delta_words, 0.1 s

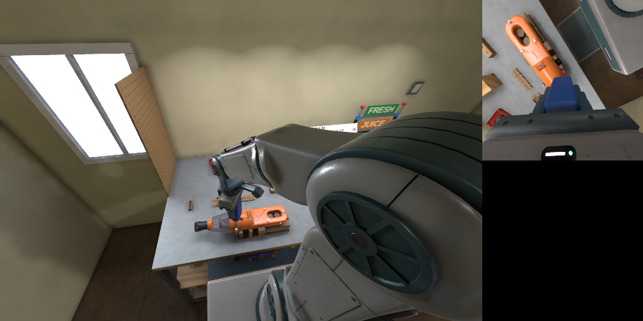R -22 506 329, 5 100 3, -34 5 -94, 42. Base. Head -10 40. Camera 1528, 0 64 77, 100 0 0

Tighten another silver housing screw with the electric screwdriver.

R right 3 down 2 away 5 tipaway 3 tipright 1 close 10 B500500500 E500500
